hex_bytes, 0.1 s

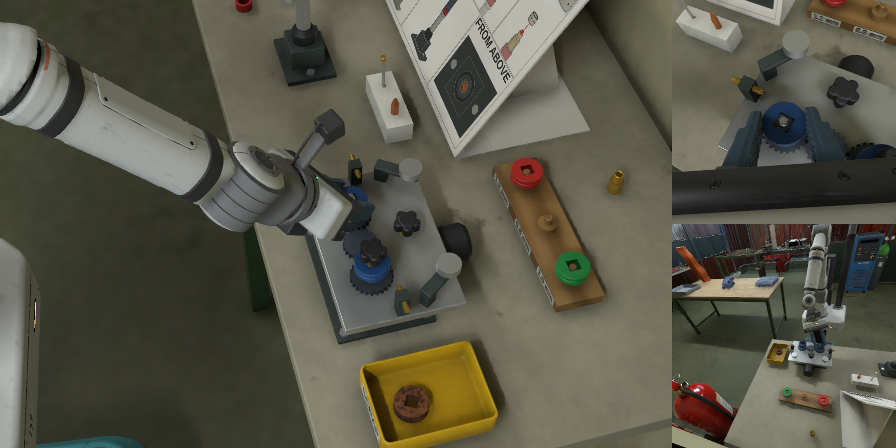R 14 971 751, 49 72 49, 71 0 -71, 39. Camera 1072, 0 81 59, 100 0 0

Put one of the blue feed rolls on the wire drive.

8008008007F580780485B
